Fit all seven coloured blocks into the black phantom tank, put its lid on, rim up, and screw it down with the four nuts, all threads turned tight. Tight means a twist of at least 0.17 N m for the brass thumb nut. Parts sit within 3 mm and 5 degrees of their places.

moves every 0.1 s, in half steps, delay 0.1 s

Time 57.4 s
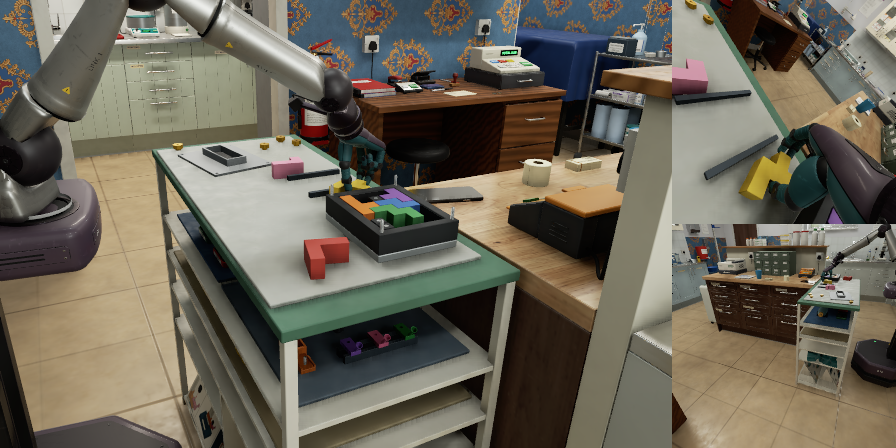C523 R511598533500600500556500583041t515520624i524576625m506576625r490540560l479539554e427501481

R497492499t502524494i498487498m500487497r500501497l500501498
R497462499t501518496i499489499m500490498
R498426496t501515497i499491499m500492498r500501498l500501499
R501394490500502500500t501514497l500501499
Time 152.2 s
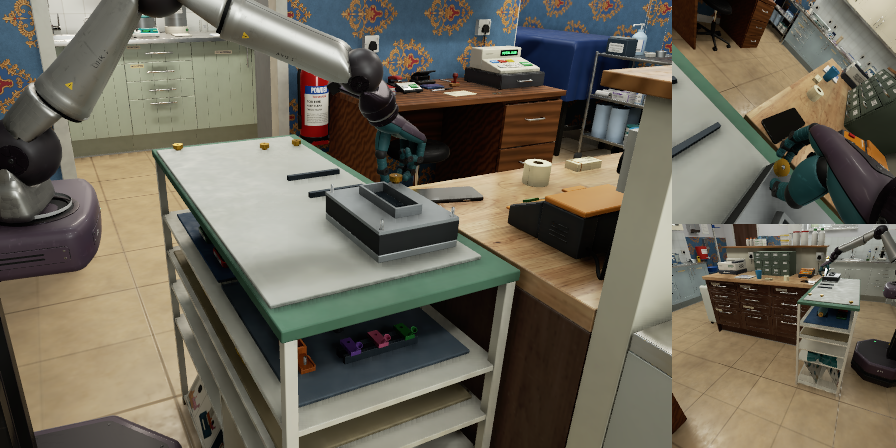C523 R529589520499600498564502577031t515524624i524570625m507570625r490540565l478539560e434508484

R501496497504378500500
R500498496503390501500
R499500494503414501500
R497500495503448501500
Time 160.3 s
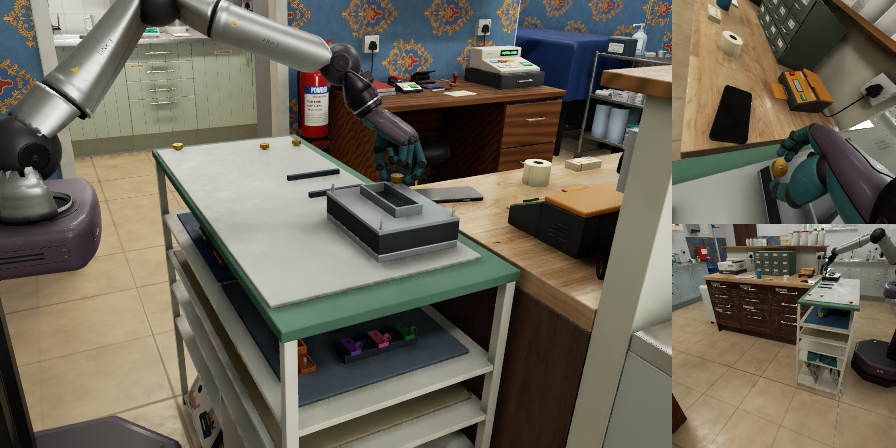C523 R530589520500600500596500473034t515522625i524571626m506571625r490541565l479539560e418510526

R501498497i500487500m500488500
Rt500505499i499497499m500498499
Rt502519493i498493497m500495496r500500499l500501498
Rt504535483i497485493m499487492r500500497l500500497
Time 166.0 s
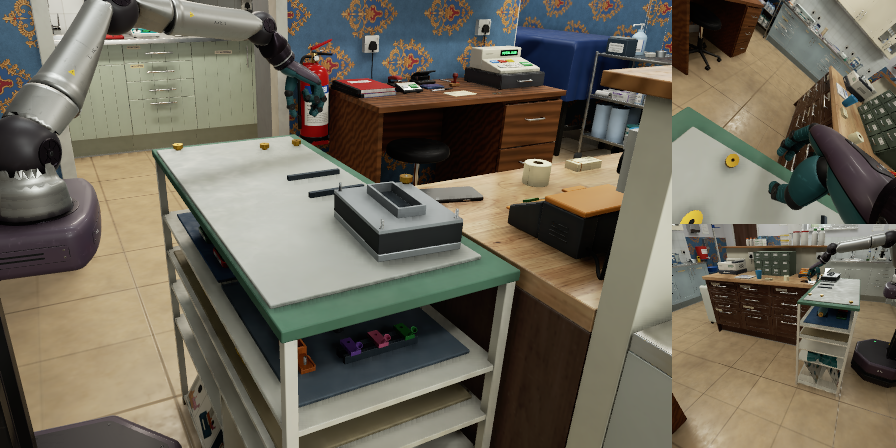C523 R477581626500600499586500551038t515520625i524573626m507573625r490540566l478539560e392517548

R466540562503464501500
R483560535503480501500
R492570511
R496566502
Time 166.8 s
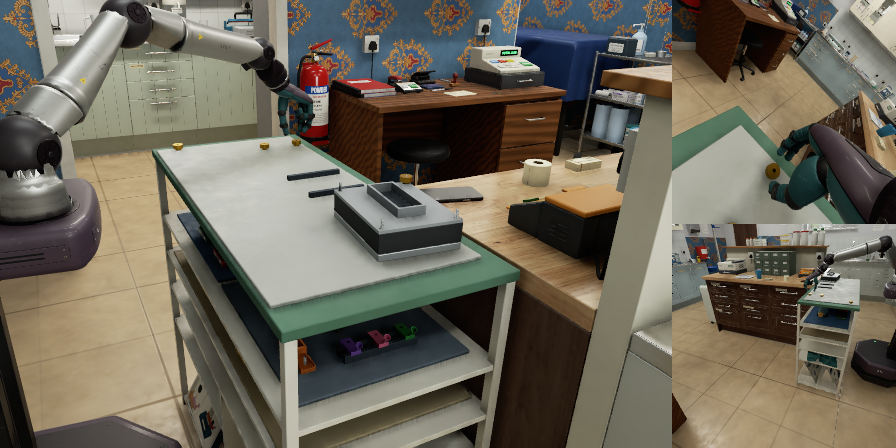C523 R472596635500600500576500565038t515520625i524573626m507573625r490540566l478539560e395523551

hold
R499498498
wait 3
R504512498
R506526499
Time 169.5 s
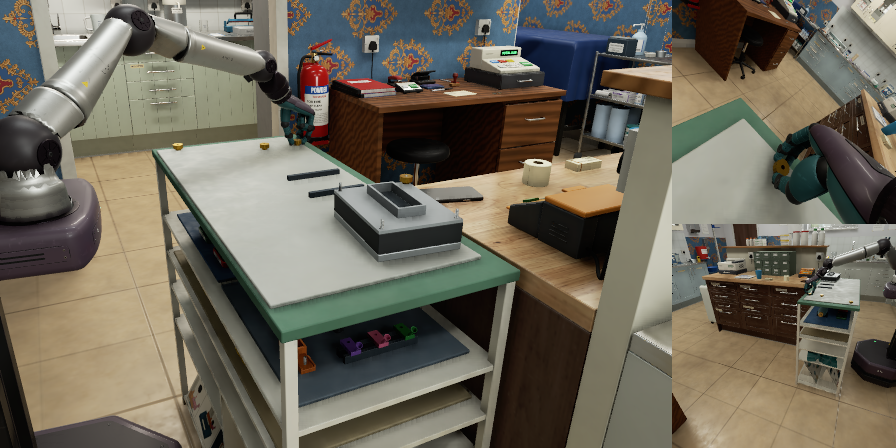C523 R473603636500600500576500564015t515532624i524561625m505563624r490540559l479541554e396527553

R498444496t502523491i498486495l500500498
R499410494m501489495r499501498l500501498
R501390490500498500500t502523492
R509396466500494500500t502523491r500501499
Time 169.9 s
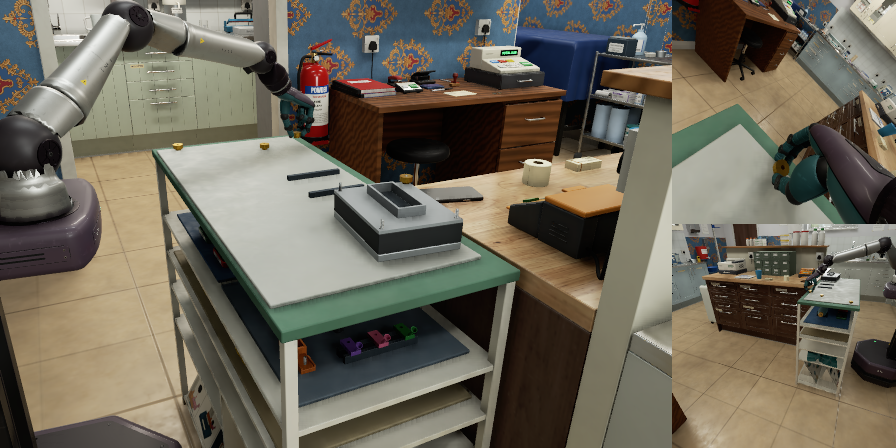C523 R473594635500600500576500565016t515532624i524561626m506563625r490541556l478541551e395522550

R520418428500486500500t502525490i497485494m499487494r500502499
R530448388500480500500t503527489
R535472364500474500500t503529488i497484494m499486494
R536490354500472500500t504531487i496483493m500485493e533426402
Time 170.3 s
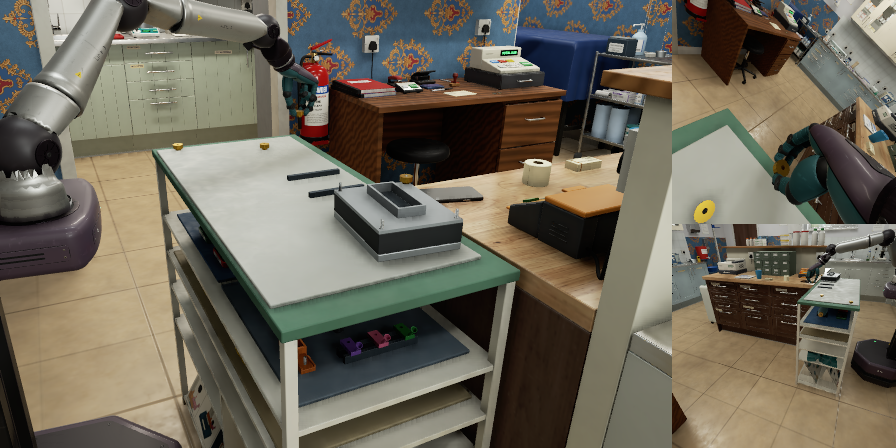C523 R477581622500600500571500571015t515531624i524561625m506563625r490543555l478542551e398508538

R537496352500472500500e537438402
R537498352500472500500
R539498351500472500500
R539498351500470500500
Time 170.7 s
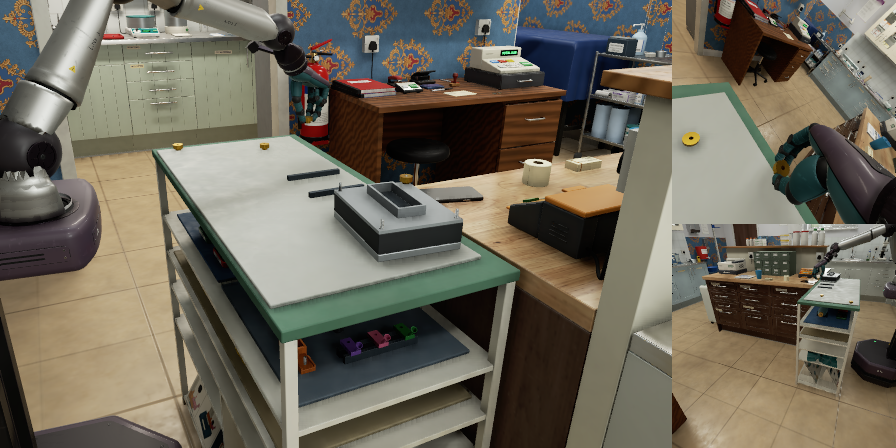C523 R484580597500600500558499582016t514531624i523561625m507563625r490543555l478542551e404498519

R539498351500470500500t504530488i498484494m499486494
R539498351500470500500
R539498351500472500500e533490427
R541498350500472500500t503528488i497485494e532498437
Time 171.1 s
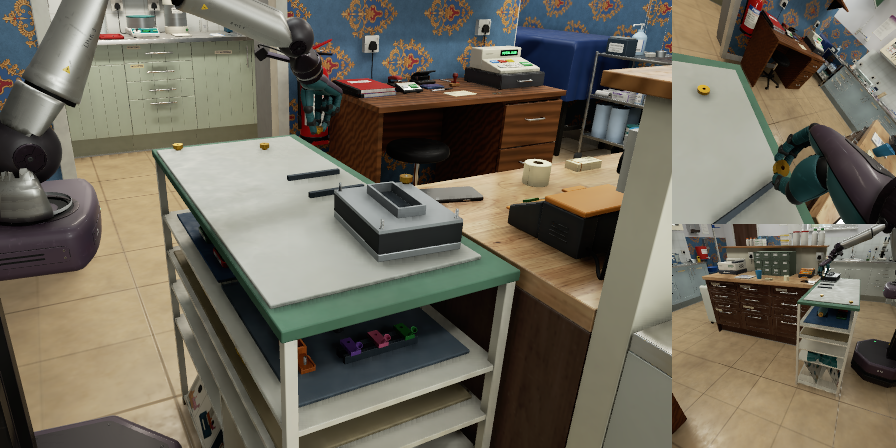C523 R491580571501600500542499591015t514532624i525561625m507563625r490543555l478542551e411494504

R541498350500472500500t503527489m499487494
R541500350500470500500t503526490i496486495
R539500351498470501500
R539500351498472501500
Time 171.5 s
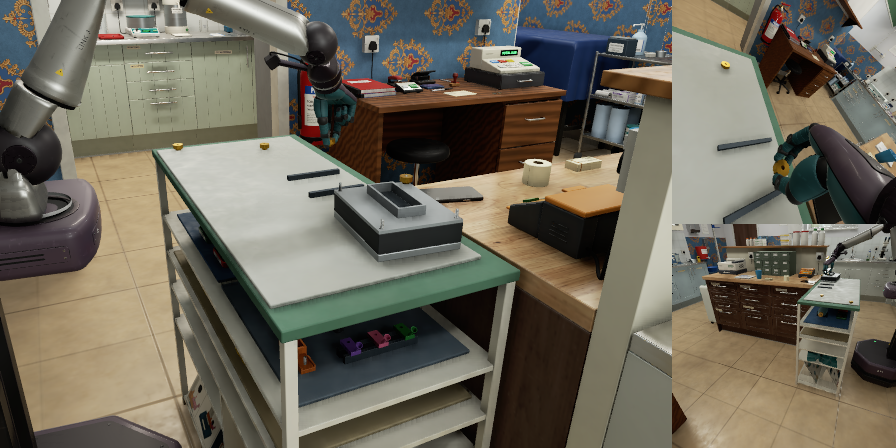C523 R498580545501600501526499597016t514531624i524561625m506563625r490543555l478542551e417495493

R541498350500472500500t504525490
R541498350500472500500t504526490
R539498351500472500500
R539500351498472501500t503527489i498484494e557544450
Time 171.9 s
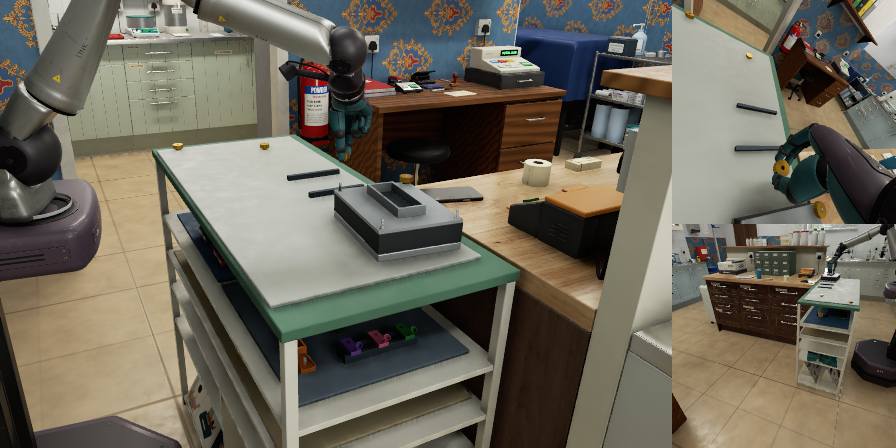C523 R505580518501600501509499600016t515531624i523561626m506563625r490543555l478542551e424499483

R539500351498472501500e561552448
R540500353500472500500e563560445
R538500354500472500500e565570439
R537500352500472500500e566582434
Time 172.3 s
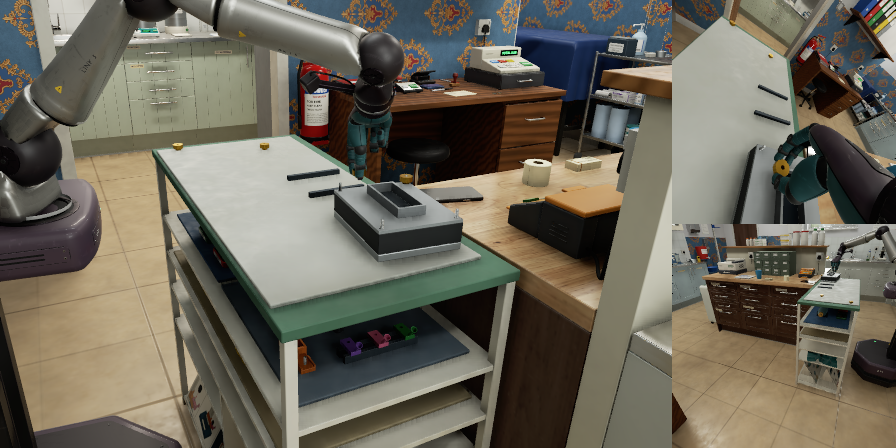C523 R512580492501600501491500600016t515531624i525561626m506563625r490543555l478542551e435509473

R538500354498472501500e569600430
R532510371498476501500e565604435
R524526402498482501500e551596451
R514530442500488500500t502526490
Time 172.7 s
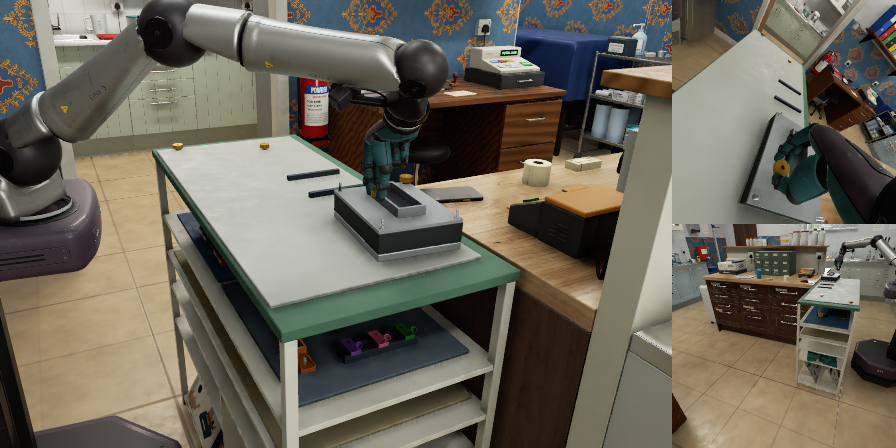C523 R519581468500600500475500597016t515531624i525561626m506563625r490543555l478542551e445526462

R504520475
hold
R497500499
hold
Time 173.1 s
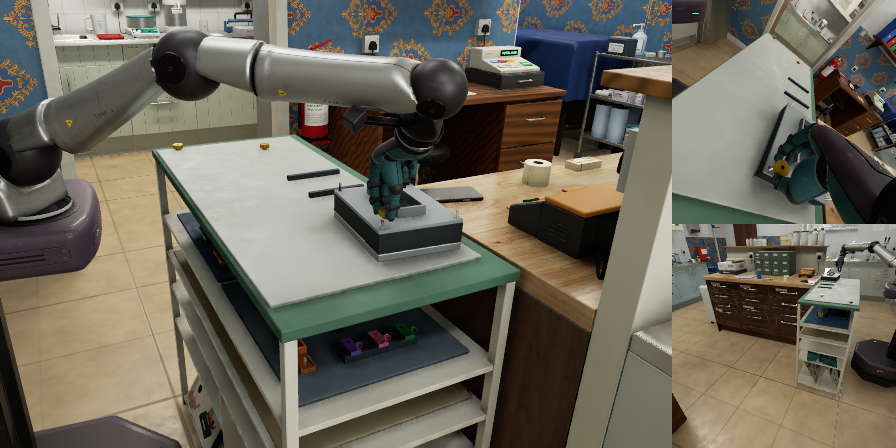C523 R520585463500600501472499596016t514531624i525561625m506563625r490543555l478542551e447530460

hold
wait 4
Rt503525490i497486494m500488495
R496498502
R496498505
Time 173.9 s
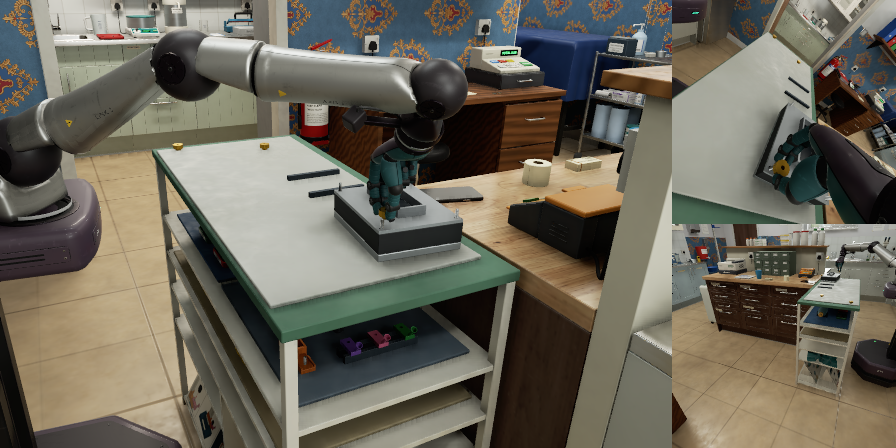C523 R520585463500600501472500596016t514531624i525560625m506563625r490543555l478542551e447530460

Rt504527489i496485494m499487494
Rt504529488i496484494m499486494
hold
Rt504530487i497483493
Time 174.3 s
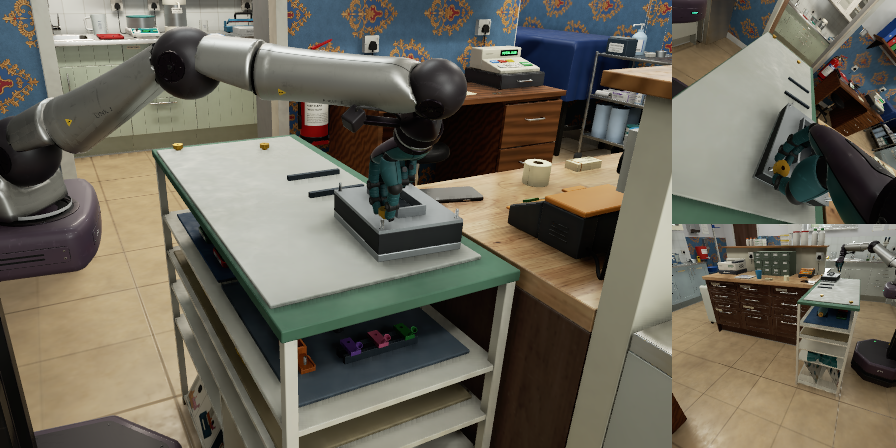C523 R520585463500600501472500596016t514531624i523561625m506563625r490543555l478542551e447529460

hold
Rt504529488
R492498502
R488500502
R488504502
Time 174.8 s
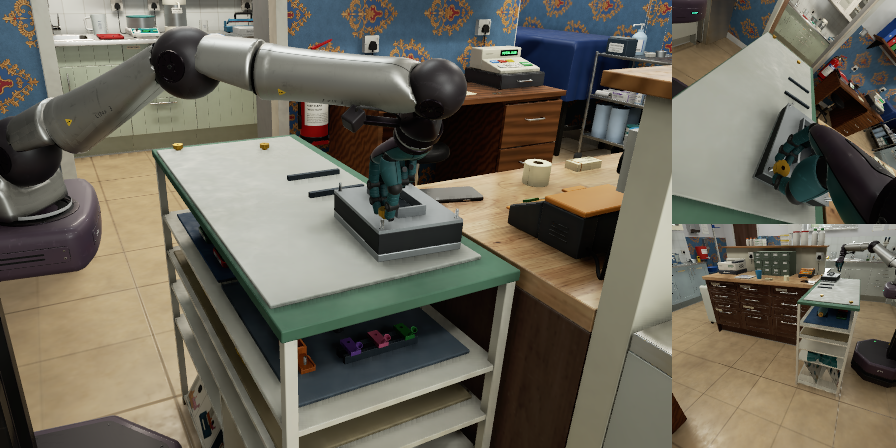C523 R520585463500600501472500596016t514531624i523561625m506563625r490543555l478542551e446528460

R492506502
R496510500
R498510501
hold
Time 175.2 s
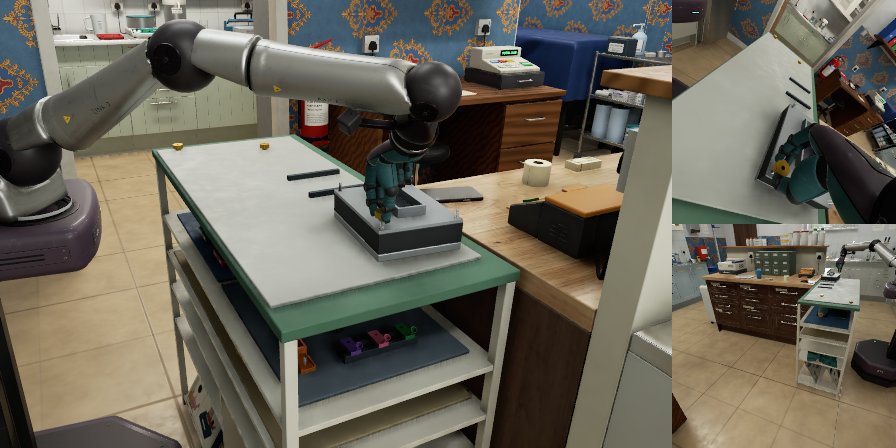C523 R519586463500600501472500596016t514531624i523561625m506563625r490543555l478542551e446527461

hold
hold
R496504500
R496506500
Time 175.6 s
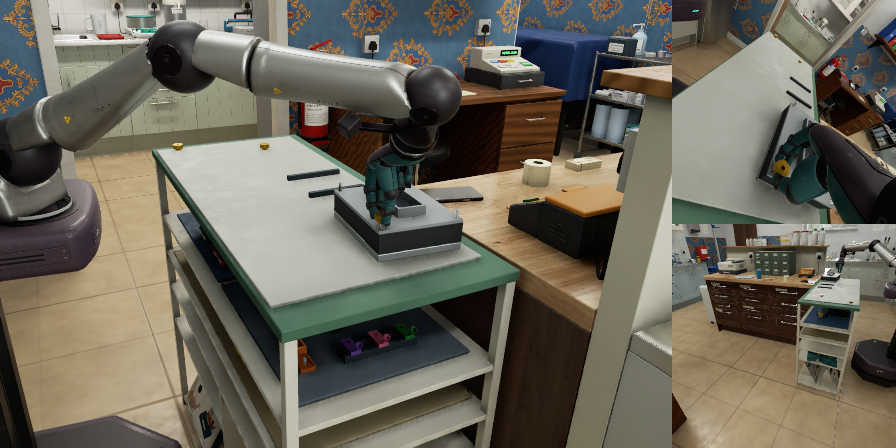C523 R519587463500600501472500596016t515531624i523561625m506563625r490543555l478542551e446527461

R498508501
R498506501500506500500
R498506501500534500500
R496502502500568500500
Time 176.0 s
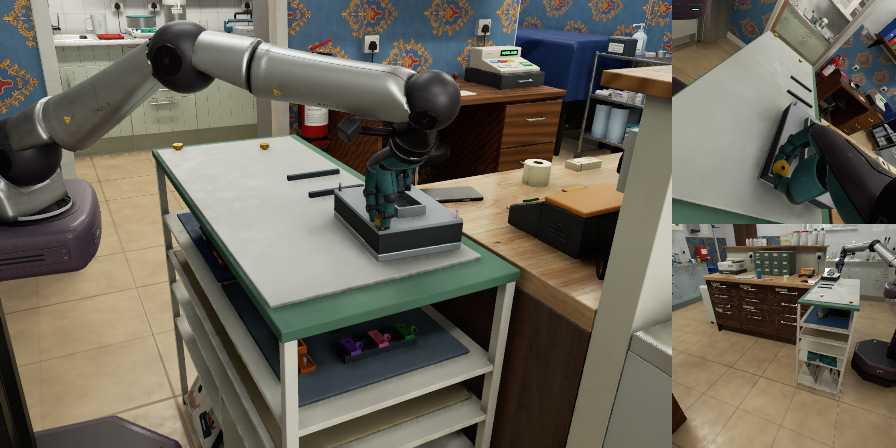C523 R519589463500600501474499597016t515531624i523561625m506563624r490543555l478542551e445526460

R496500502500598500500t503529488i498484494
R497500504500616500500e424394532
R497500504500624500500
R497500504499628498500
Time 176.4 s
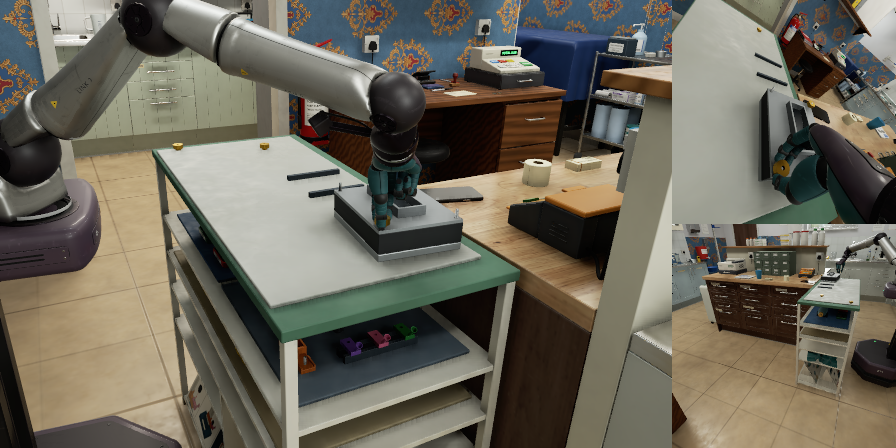C523 R519589464500600500532500595015t514531624i525560625m506563624r490543555l478542551e433508465

R497500504499630498500t504528489i496486495m499487495
R497500504499628498500
R499500503500624500500t505527490m500488495
R498500501500620500500t505526490e465478615
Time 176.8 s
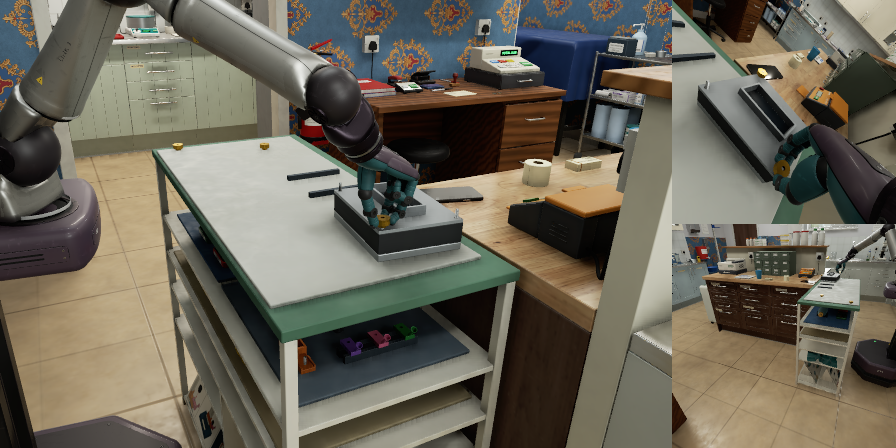C523 R519589464500600500589500545016t513531624i523560625m505563625r490543555l478542551e421497477

R498500501498616501500
R498500501497612499500
R498502501497610499500i498485494
R498500501497612499500
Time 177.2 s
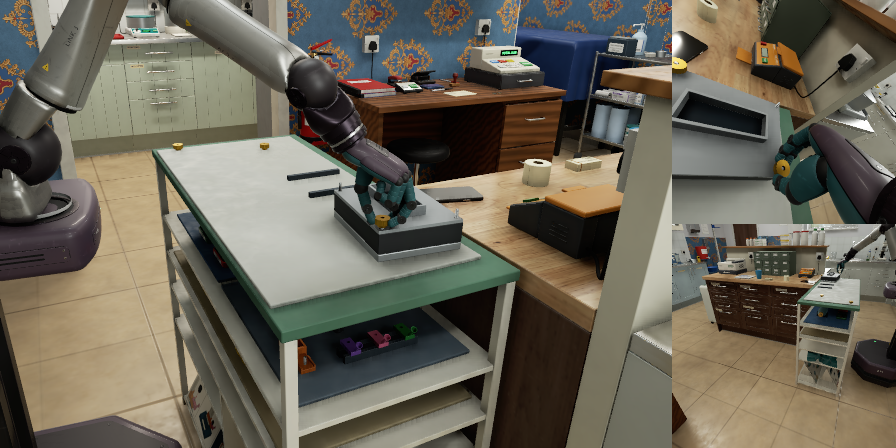C523 R519589464500600501597501476016t514531624i523561625m507563625r490543555l478542551e419499502

R501498502498614501500
R501496502496620502500t504528489i497484494m499487494e547652652
R501496502496626502500t504529488
R501498502496628502500
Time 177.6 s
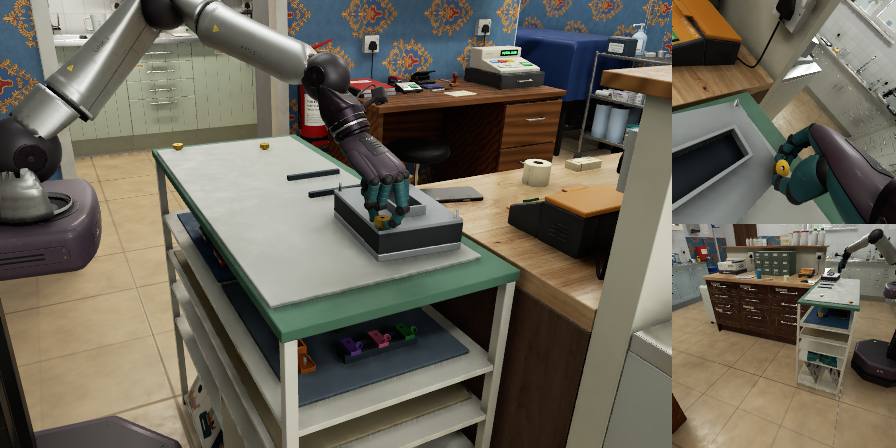C523 R519589464500600502559501419016t515531624i523561625m506563625r490543555l478542551e427522529

R500498500498628501500m499486494
R500498500498628501500
R497498499499626503500
R497498499499616503500
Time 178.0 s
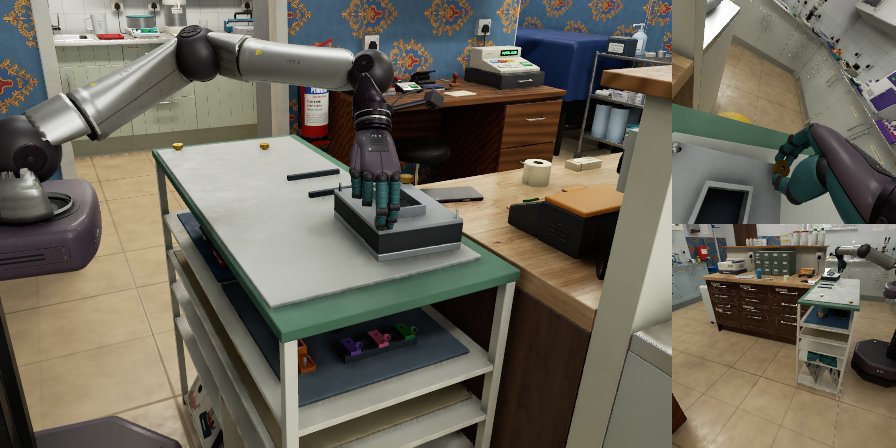C523 R520589464502600500476500403016t514531624i523561625m505563625r490543555l478542551e441539525

R497498499502594504500
R496498500502556504500
R496498502502514504500t503520493i499489496m501490496e514516476
R496496502501464502500t501505499i500497499m500498499
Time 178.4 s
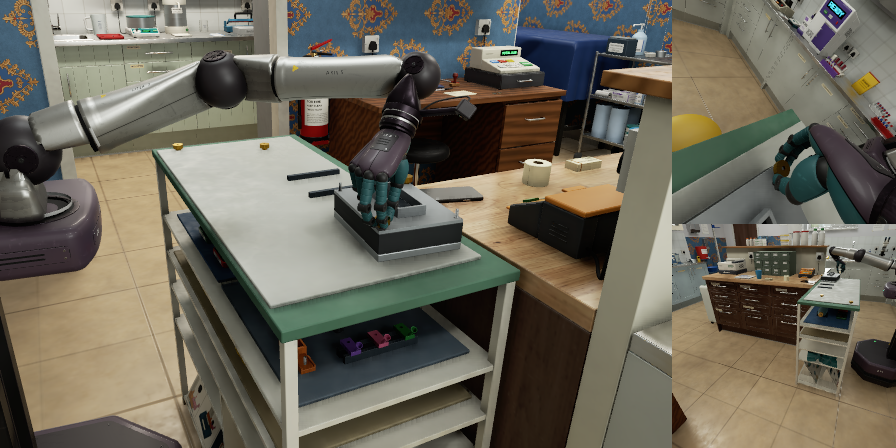C523 R520589463501600499439500421016t514531624i523561625m505563625r490543555l478542551e449545512

R497496504500426500500t500499500i500502500m500502500
R496494505500396500500t499497500i499504500m499504500
R495494503500380500500t499494500i500507500m500507500r500499501l500500501
R494496501498374501500t500493500i500507499m501507500r500498504l500498504e412422569
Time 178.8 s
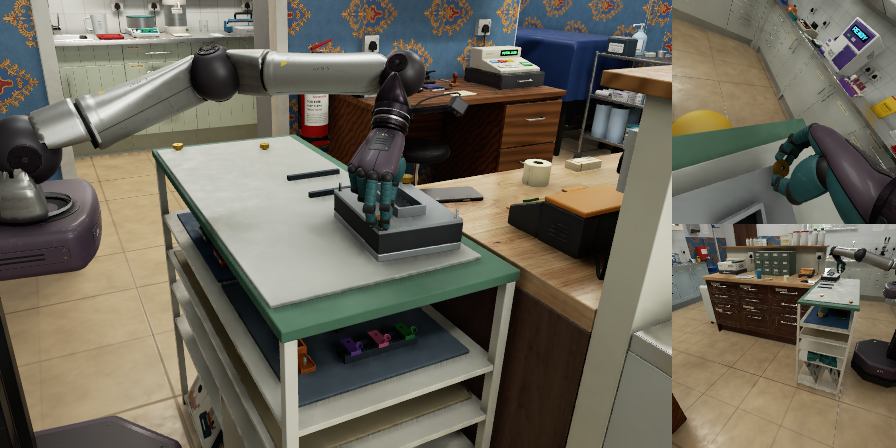C523 R520588464500600501488501401024t514528624i523566626m505567625r490543556l478542551e438537527

R493498499497372499500t500496500m501504500r500497505l500499503
R495500498497370499500t501498500i500502500m501500500r500499506l501498505
R495500498499372498500l500500503
R495500498499376498500i500499500r500500502l500500503
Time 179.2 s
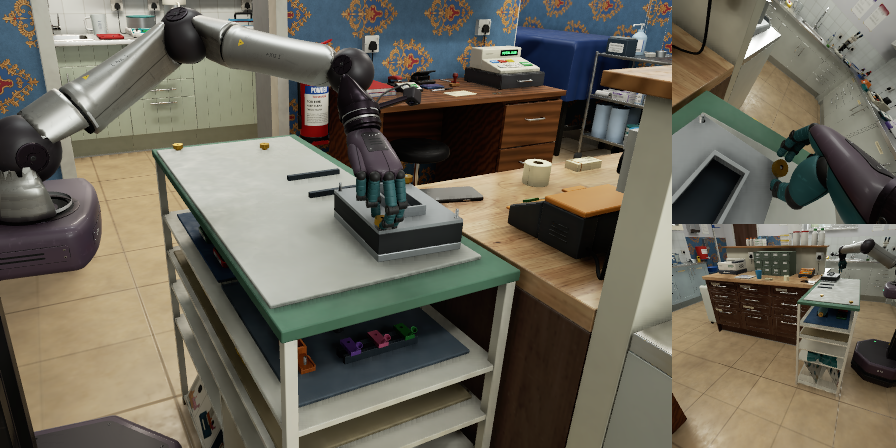C523 R519588464499600501553502415032t515524624i523571625m506571625r490541562l478540556e425517526

R497500499499380498500i500499500r500500502l500500502
R498498501498382496500r500500502e470394320
R500494500498384496500r500500502
R500490500500384496500r500500502l501500501
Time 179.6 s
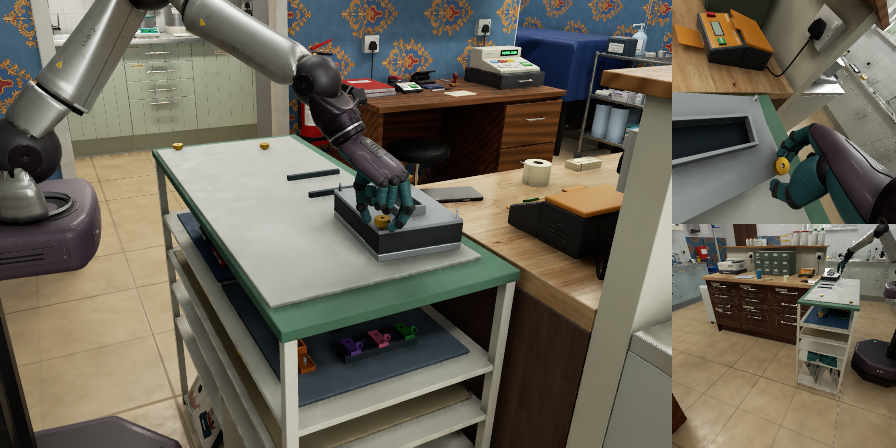C523 R518590464498600501596502472032t515523624i523570625m506570625r490541564l478540558e419498498

R502488499502380495500
R502488499502376495500e527514375
R504490498503374496500l500499501
R502494499503372496500
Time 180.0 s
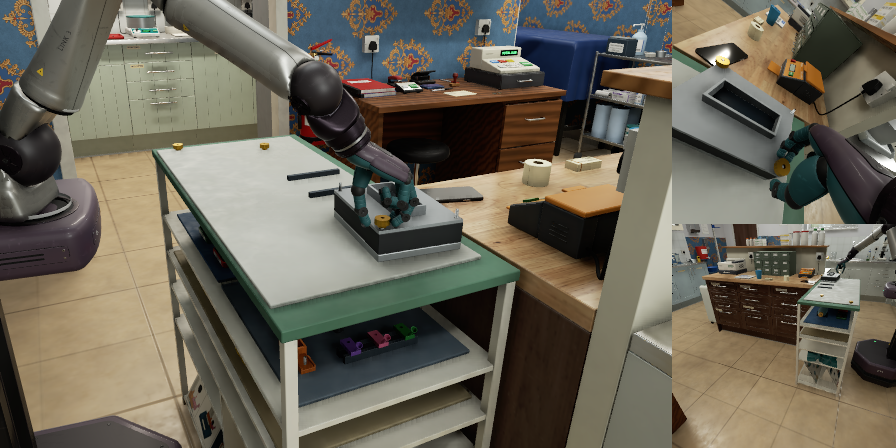C523 R518589464499600499591501542032t515523624i523570625m506570625r490541566l479540559e423498475

R501496497504370498500
R498496496504370498500
R498498496503370501500
R498500496503378501500
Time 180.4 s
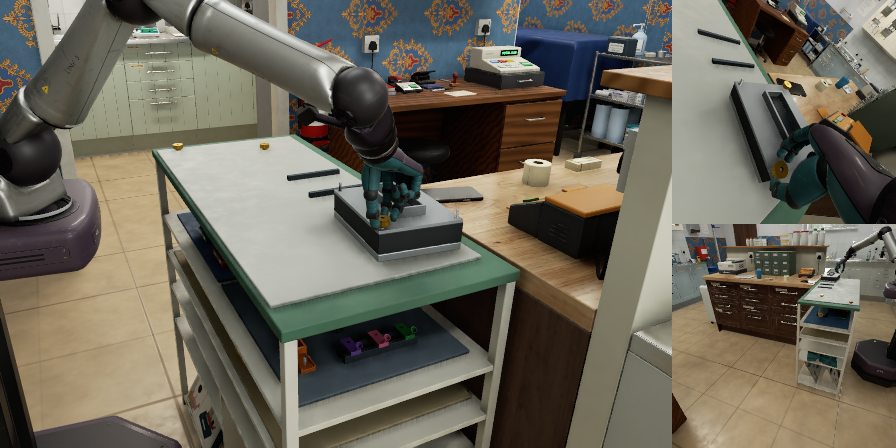C523 R519588464500600499535500594032t515523624i523570625m506570625r490541566l479539560e435511463

R498500496501388502500
R496500497500418500500
R496498497500454500500
hold
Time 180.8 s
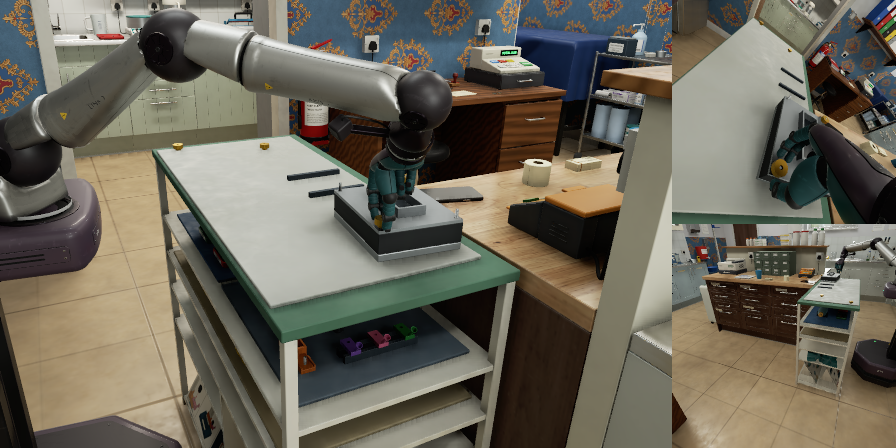C523 R519589464501600500476500597032t515523624i523570625m506570625r490541566l479539560e445527460

hold
hold
Ri500499500
Rt500504500i500496500m500496500
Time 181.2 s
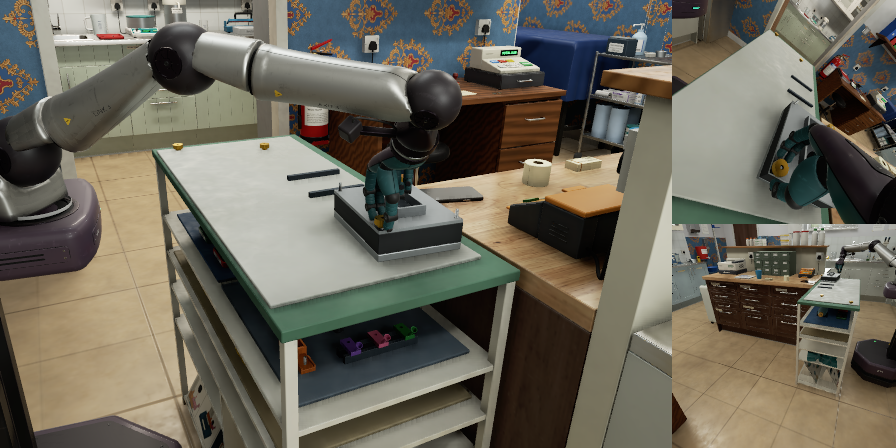C523 R519589463500600500472500596032t515523624i523570625m506570625r490541566l479539560e446528460

R496498502500502500500i500496500
R496498502500504500500i500496500m500496500
R498498501500506500500t500503500i500496500m500496500
R497498499500514500500t500503500m500496500
